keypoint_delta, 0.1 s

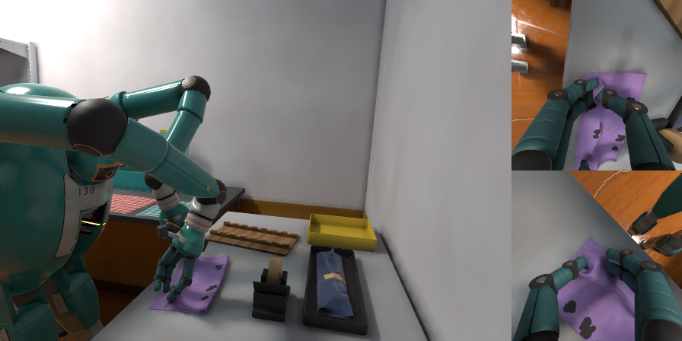R -180 392 682, -36 89 -28, -61 0 79, 28, tips 0 -24 145, 12 21 146, -12 22 146. L -169 394 887, 38 92 4, 93 -38 -1, 0, tips 0 5 145, 12 -5 147, -12 -3 148. Base. Camera 420, 1 17 99, 100 -5 0

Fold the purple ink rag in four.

R500500499502500497497500505t500499500i500501500m500502500 L500500500t500486493i500513494m500513494
